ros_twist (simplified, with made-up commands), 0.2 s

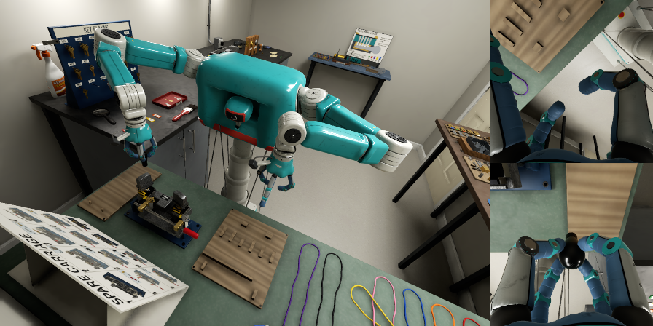R 461 -180 142, -1 0 -100, -70 -71 0, 24, tips 0 -18 122, 19 0 122, 0 19 122, -18 0 123. L 373 271 170, 0 0 -100, 0 -100 0, 27, tips 0 20 111, 95 0 110, 0 -20 111, -96 0 109. Base. Camera 880 345 661, -72 -26 -64, -44 89 14

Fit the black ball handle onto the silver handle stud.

right_twist: {linear: {x: -0.002, y: 0.000, z: 0.001}, angular: {x: 0.00, y: 0.00, z: 0.00}}
right_gripper: {position: 0.009}
right_thumb: {thumb_x: 0.000, thumb_y: 0.000, thumb_z: 0.000}
right_index: {index_x: 0.000, index_y: 0.000, index_z: 0.000}
right_middle: {middle_x: 0.000, middle_y: 0.000, middle_z: 0.000}
right_ring: {ring_x: 0.000, ring_y: 0.000, ring_z: 0.000}
left_twist: {linear: {x: -0.002, y: 0.000, z: 0.001}, angular: {x: 0.00, y: 0.00, z: 0.00}}
left_gripper: {position: 0.027}
left_thumb: {thumb_x: 0.000, thumb_y: 0.000, thumb_z: 0.000}
left_index: {index_x: 0.000, index_y: 0.000, index_z: 0.000}
left_middle: {middle_x: 0.000, middle_y: 0.000, middle_z: 0.000}
left_ring: {ring_x: 0.000, ring_y: 0.000, ring_z: 0.000}
cmd_vel: {linear: {x: -0.233, y: 0.000}, angular: {z: 0.00}}
